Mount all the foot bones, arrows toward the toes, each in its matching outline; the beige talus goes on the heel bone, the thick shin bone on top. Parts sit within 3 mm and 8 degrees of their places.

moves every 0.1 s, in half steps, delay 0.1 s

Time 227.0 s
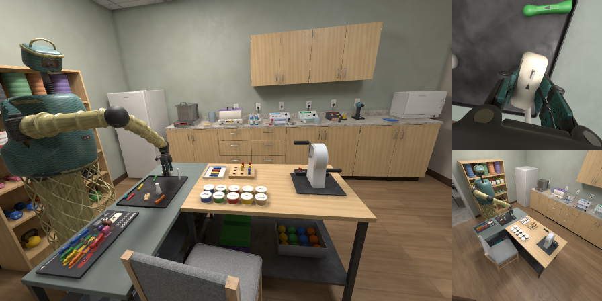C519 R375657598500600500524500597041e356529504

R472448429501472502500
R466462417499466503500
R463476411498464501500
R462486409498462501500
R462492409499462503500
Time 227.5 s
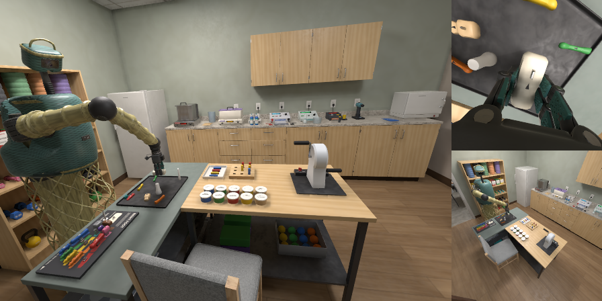C519 R366646577501600500494500600041e352516485

R462496409499462503500
R462500409498462501500
R463500411498464501500
R463500411498464501500
R463500411500464500500
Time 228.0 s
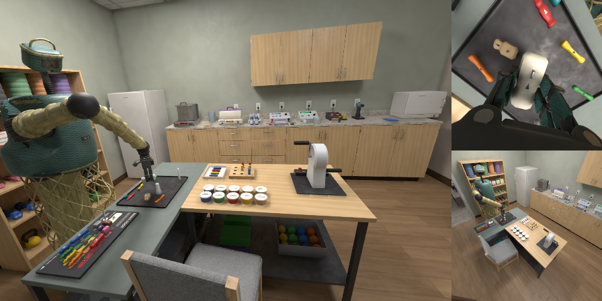C519 R356645552500600500459500591041e346509464

R463500411500462500500
R460500410498462501500e462486427
R461498412498464501500
R463498411498464501500
R463500411498464501500
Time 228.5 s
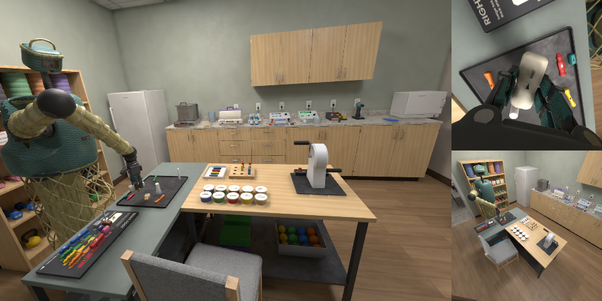C519 R345645528501600501430500571041e335505443

R463500411498464501500
R464502413498464501500
R464506413498462501500e449486442
R461514412498462501500e449492442
R463522411498464501500e452496448
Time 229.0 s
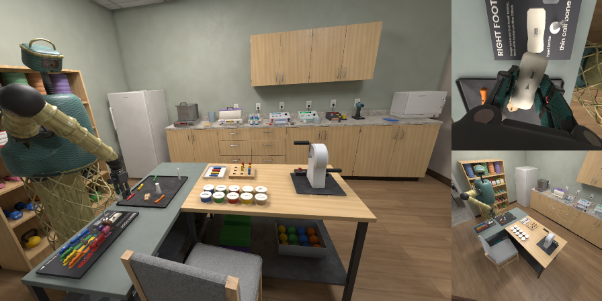C519 R334647503501600501409500541041e321500426

R467536418498468501500
R471548432498472501500
R481550456498480501500
R490544476498490501500
R496532491
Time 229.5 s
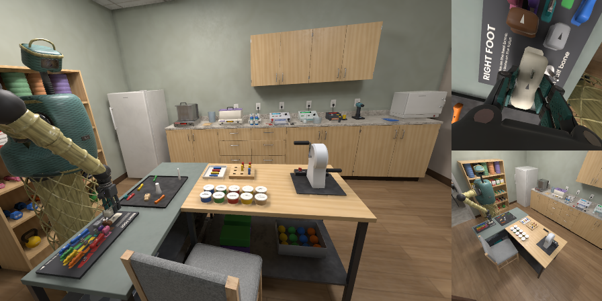C519 R327658485500600500401500517041e313503415

R499520498
hold
hold
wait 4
R499498503
hold
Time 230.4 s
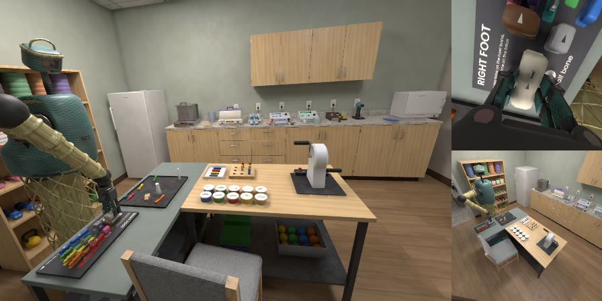C519 R326662484500600500401500516041e314507415

hold
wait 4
R500500500
R500504500
R500506500
R500506500
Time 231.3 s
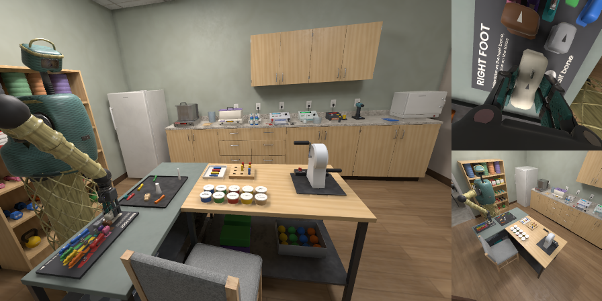C519 R326663485500600500401500517041e314508415

R500504500
R498504501
R498504501
R500504500
R500504500
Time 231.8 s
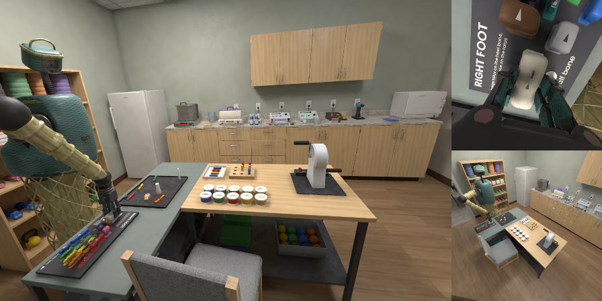C519 R326664484500600500401500516041e315509415

R501506502
R501506502
R499504503
R499504503
R499504503
